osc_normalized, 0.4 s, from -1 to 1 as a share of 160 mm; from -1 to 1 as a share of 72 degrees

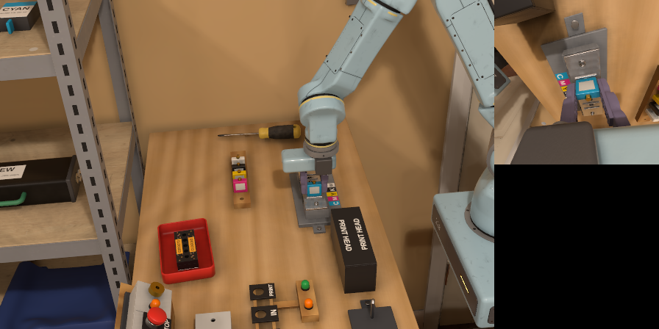R 436 -54 919, 0 -1 -100, 100 0 0, 28. Base. Camera 592 1047 1755, -1 -82 -57, -100 5 -7

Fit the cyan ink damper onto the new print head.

[-0.005, -0.003, -0.025, 0.004, -0.001, -0.001, 1.00, 0.000, 0.000, 0.000]
